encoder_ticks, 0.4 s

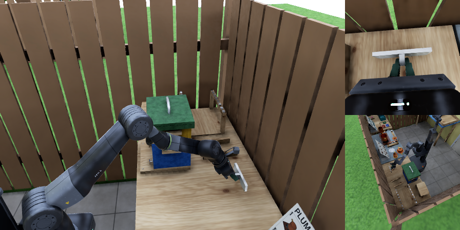R joints -27 65 57 -29 28 -135, 807 257 86, 58 4 -81, 7 -100 0, 13. Torso joints 384. Base. Camera 495 -577 948, 3 85 -52, 100 -5 -3
1744,2782,2700,1721,2364,510,13,384,0,0,2048

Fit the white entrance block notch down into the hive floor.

1700,2654,2935,1559,2302,724,0,384,0,0,2048
